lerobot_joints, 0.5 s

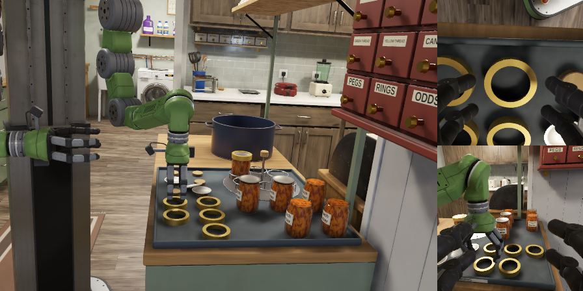R joints 6 -48 79 46 122 -94 16, 442 34 231, 31 95 0, 95 -31 0, 81, tips 18 -48 147, 18 48 146, -18 48 146, -18 -49 147. L joints 9 -11 26 96 123 142 90, 422 274 60, 0 0 -100, -90 43 0, 73, tips 18 45 146, 18 -44 146, -18 -44 146, -18 44 146. Torso joints 815. Base. Camera 1320 -202 485, -79 55 -27, 55 83 7
{"right_j1.pos": 6.1, "right_j2.pos": -47.5, "right_j3.pos": 79.1, "right_j4.pos": 46.4, "right_j5.pos": 122.1, "right_j6.pos": -94.3, "right_j7.pos": 15.9, "right_grip.pos": 64, "right_thumb_x.pos": 18.3, "right_thumb_y.pos": -48.4, "right_thumb_z.pos": 146.6, "right_index_x.pos": 18.4, "right_index_y.pos": 48.3, "right_index_z.pos": 146.2, "right_middle_x.pos": -18.4, "right_middle_y.pos": 47.9, "right_middle_z.pos": 146.3, "right_ring_x.pos": -18.4, "right_ring_y.pos": -48.5, "right_ring_z.pos": 146.8, "left_j1.pos": 8.6, "left_j2.pos": -10.8, "left_j3.pos": 25.5, "left_j4.pos": 95.6, "left_j5.pos": 122.9, "left_j6.pos": 142.5, "left_j7.pos": 89.9, "left_grip.pos": 58, "left_thumb_x.pos": 18.2, "left_thumb_y.pos": 44.6, "left_thumb_z.pos": 146.0, "left_index_x.pos": 18.4, "left_index_y.pos": -44.4, "left_index_z.pos": 146.2, "left_middle_x.pos": -18.4, "left_middle_y.pos": -44.2, "left_middle_z.pos": 146.4, "left_ring_x.pos": -18.4, "left_ring_y.pos": 44.2, "left_ring_z.pos": 146.5, "t1.pos": 814.9, "forward.pos": 0.0, "left.pos": 0.0, "turn_left.pos": 0.0}

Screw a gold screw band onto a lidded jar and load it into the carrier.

{"right_j1.pos": 6.1, "right_j2.pos": -47.5, "right_j3.pos": 79.1, "right_j4.pos": 46.3, "right_j5.pos": 122.1, "right_j6.pos": -94.3, "right_j7.pos": 15.9, "right_grip.pos": 64, "right_thumb_x.pos": 18.3, "right_thumb_y.pos": -48.4, "right_thumb_z.pos": 146.7, "right_index_x.pos": 18.4, "right_index_y.pos": 47.7, "right_index_z.pos": 146.1, "right_middle_x.pos": -18.4, "right_middle_y.pos": 48.2, "right_middle_z.pos": 146.3, "right_ring_x.pos": -18.4, "right_ring_y.pos": -48.5, "right_ring_z.pos": 146.9, "left_j1.pos": 8.7, "left_j2.pos": -9.3, "left_j3.pos": 20.1, "left_j4.pos": 95.3, "left_j5.pos": 129.3, "left_j6.pos": 133.7, "left_j7.pos": 96.2, "left_grip.pos": 58, "left_thumb_x.pos": 18.3, "left_thumb_y.pos": 45.3, "left_thumb_z.pos": 146.0, "left_index_x.pos": 18.4, "left_index_y.pos": -45.4, "left_index_z.pos": 146.2, "left_middle_x.pos": -18.4, "left_middle_y.pos": -44.0, "left_middle_z.pos": 146.4, "left_ring_x.pos": -18.4, "left_ring_y.pos": 43.9, "left_ring_z.pos": 146.5, "t1.pos": 814.9, "forward.pos": -0.1, "left.pos": 0.0, "turn_left.pos": 0.0}
